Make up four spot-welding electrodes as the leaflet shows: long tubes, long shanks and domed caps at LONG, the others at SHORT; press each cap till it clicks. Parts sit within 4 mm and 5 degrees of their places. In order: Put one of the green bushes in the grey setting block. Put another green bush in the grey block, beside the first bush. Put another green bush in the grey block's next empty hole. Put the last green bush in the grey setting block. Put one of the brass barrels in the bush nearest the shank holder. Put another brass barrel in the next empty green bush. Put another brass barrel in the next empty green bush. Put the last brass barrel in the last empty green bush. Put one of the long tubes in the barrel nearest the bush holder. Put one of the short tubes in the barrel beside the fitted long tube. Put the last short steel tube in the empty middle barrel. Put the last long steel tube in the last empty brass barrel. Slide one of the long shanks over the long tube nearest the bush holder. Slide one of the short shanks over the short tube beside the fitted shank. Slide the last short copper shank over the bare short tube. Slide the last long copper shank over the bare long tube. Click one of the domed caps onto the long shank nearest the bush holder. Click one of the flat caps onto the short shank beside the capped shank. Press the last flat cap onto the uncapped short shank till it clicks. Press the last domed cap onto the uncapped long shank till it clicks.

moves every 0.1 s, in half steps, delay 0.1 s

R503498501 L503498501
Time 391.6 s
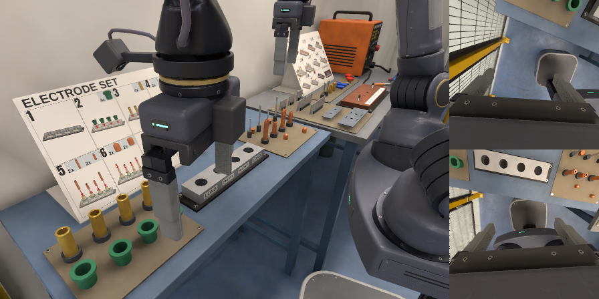C530 R534535403500600500541500591110e605475435 L494550310500600500541500591110e570476305

B501504494
B502515480
B504528463
R499500494 B506538449
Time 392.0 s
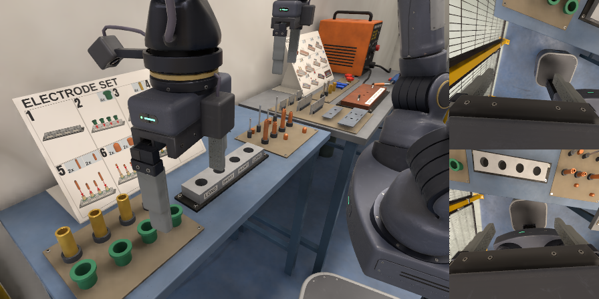C530 R533535404500600500546500589110e606475431 L487550314500600500546500589110e563477303

B508542442
B508542441
B506536450
B504526464
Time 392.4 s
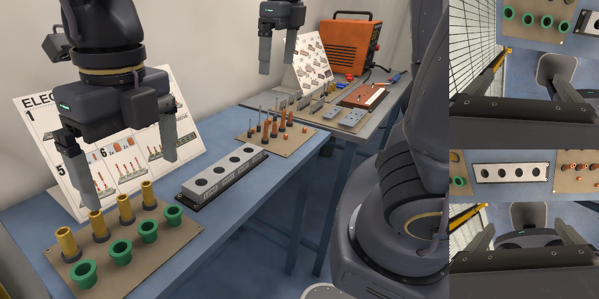C530 R528535403500600500559500581110e605475421 L470551321500600500559500580110e547477300

B502512483
hold
hold
hold
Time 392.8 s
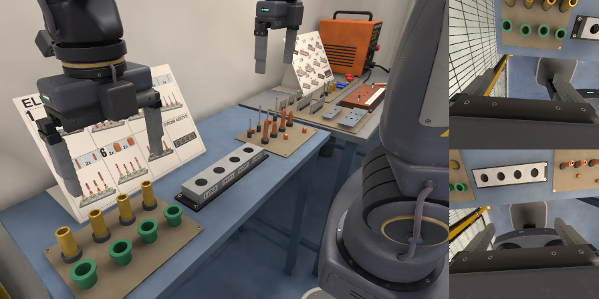C530 R528535404500600500563500578110e606475416 L466550325500600500563500578110e538476300

hold
R502504516500500500460 L504510512500496500460
R506512541500500500460 L509520528500490500460
R507522568500500500460 L512536549500482500460
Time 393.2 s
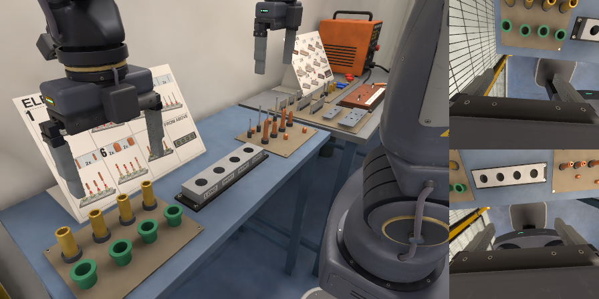C530 R528536406500600500563500578110e605475417 L466552326500600500561500579110e538477300

R506530586 L513550563500474500500
R506532596500500500460 L515556572500472500460
R508532598501500502460 L516558573501472502465
R508532598501500502460 L514562570501470502500
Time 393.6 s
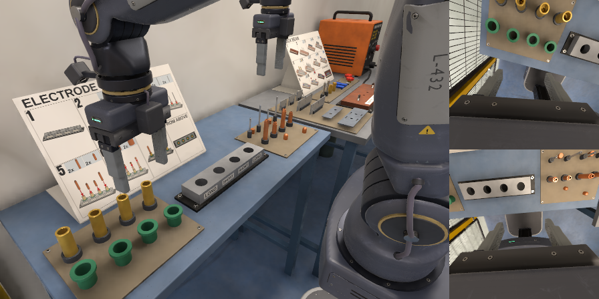C530 R529543425501600500563500578069e606476422 L468564340501600500545500589069e533478303

R508534595500500500465 L514566567501472502500
R506534596 L513570563500480500500
R506534599 L513576556500490500500
R506538596 L509580544
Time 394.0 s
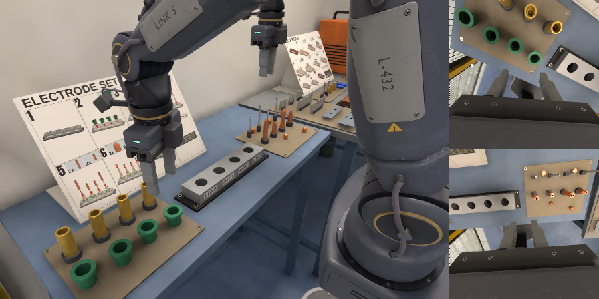C530 R530550447500600500563500578026e605478428 L471579355500600499528500596056e524480310

R507544593 L509578531
R505550585 L505560516
R507562581 L505542506
R505574565 L503520500
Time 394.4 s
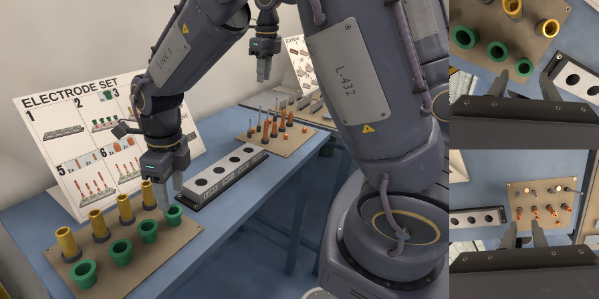C530 R530561467500600500563500578026e601483435 L472595361500600500528500596056e515485318

R505580549
R502566526
R503546510
R503522500
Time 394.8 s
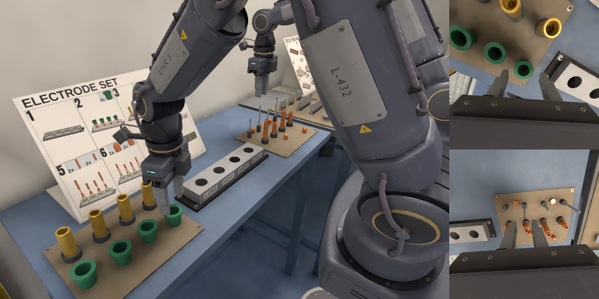C530 R531577476501600500563500578026e595489441 L472596361500600500528500596056e514486319

R502506499
hold
R502498499
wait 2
R504496499 L503498500
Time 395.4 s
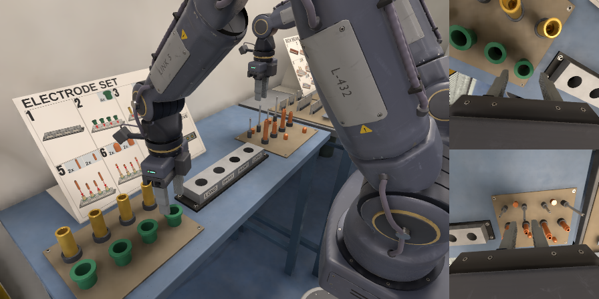C530 R531579476500600500563500578026e595490442 L472596361500600500528500596056e514486319

hold
hold
hold
L502510499
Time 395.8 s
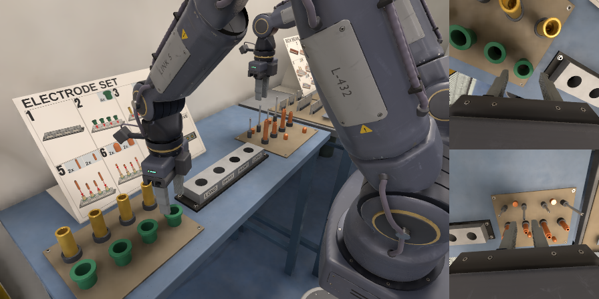C530 R531578476500600500563500578026e595489442 L472596361500600500528500596056e514486319

L500524497
L500530497
L502528499
L502516499
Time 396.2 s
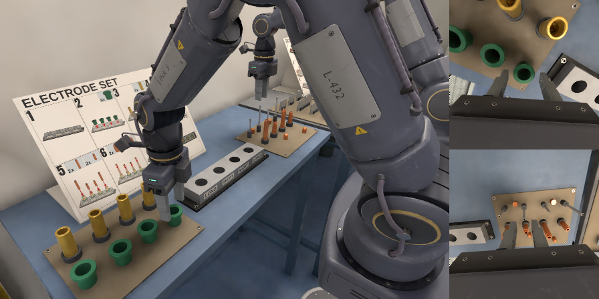C530 R531578476500600500563500578026e595489442 L472602361500600500528500596056e511487321

hold
hold
L502498499500500500472
hold
hold
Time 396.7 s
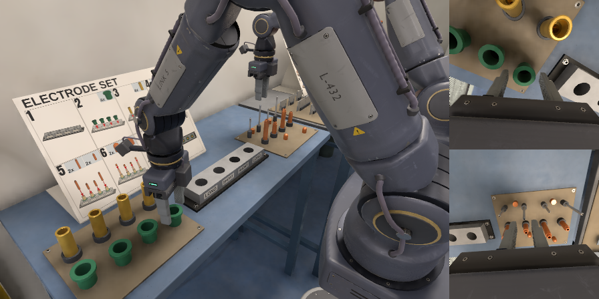C530 R531578476500600500563500578026e595489442 L472603360500600500528500596056e510488321

hold
hold
hold
L503496500
L503480500
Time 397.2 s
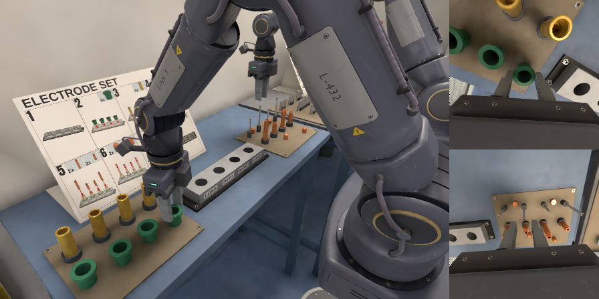C530 R531578476500600500563500578026e595489442 L472603360500600500528500596040e510488321

L504464502
L513448517
L527444535
L536450550
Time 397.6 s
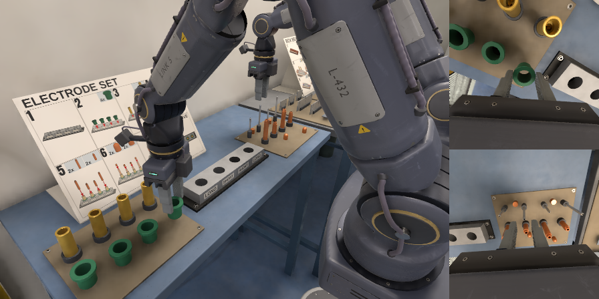C530 R531578476500600500563500578026e595489442 L473596362500600500528500596040e514485320

L542464561500502500500
L550476570500510500500
L556482578500518500500
L558484581500520500500
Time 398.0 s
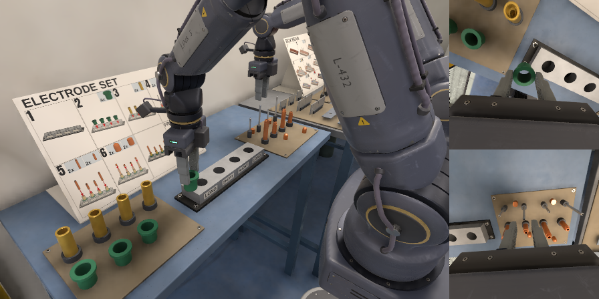C530 R531578476500600500563500578026e595489442 L482588375500600500531500595040e518483323

L558488581503522500500
L558490581503522500500
L559490583500522500500
L558490581500522500500
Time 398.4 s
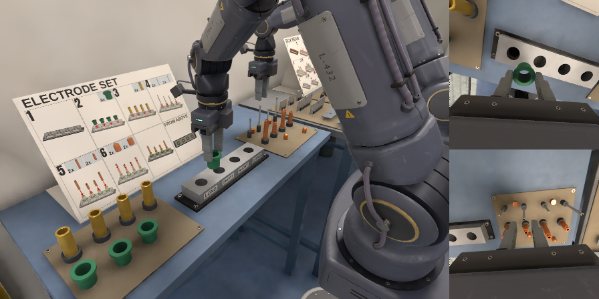C530 R531578476500600500563500578026e595489442 L496585396500600500548500588040e519484335

L558492581500522500500e496516554
L555494581500518500500
L555498581502514499500
L556508578503508500500
